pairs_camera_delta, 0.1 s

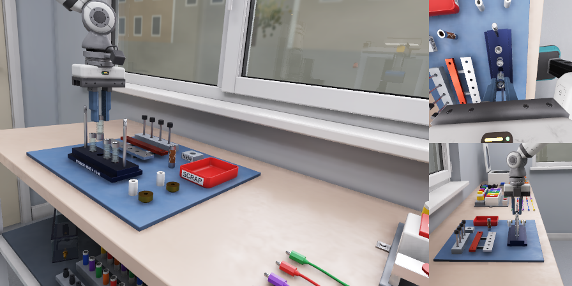R -282 -66 695, -9 96 26, -62 15 -77, 17. Base. Camera 284, 10 -96 -26

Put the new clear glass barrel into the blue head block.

position x=+0 y=+4 z=+1 rotation rx=+0.1 ry=+0.0 rz=-0.1 grip=-6 | base forward=+0 left=+0 turn_left=+0.0
